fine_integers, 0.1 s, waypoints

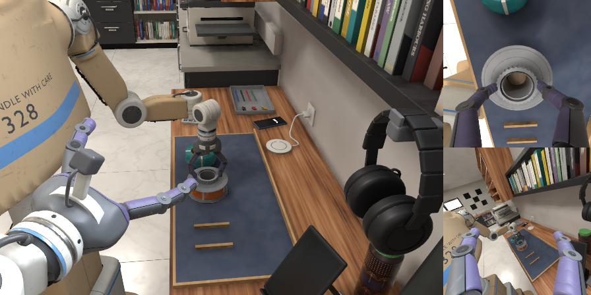R 378 -229 590, 16 98 -7, 90 -17 -39, 126, tips 0 -74 146, 0 74 147. L 347 404 89, 0 0 -100, 97 22 0, 66, tips 0 42 146, 0 -41 147. Base. Camera 532 -587 850, -12 83 -54, 99 15 1
37761,-22869,58958,-15229,-8421,-10026,12610,0,-7438,14612,0,7364,14674,34727,40411,8931,19548,24565,3,6625,0,4204,14596,0,-4082,14655,0,0,0

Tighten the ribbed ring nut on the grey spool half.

37799,-22859,58996,-15234,-8432,-10032,12610,0,-7436,14613,0,7360,14675,34781,40495,8882,22693,21701,9,5131,0,1651,14103,0,-203,13566,39,-62,-9
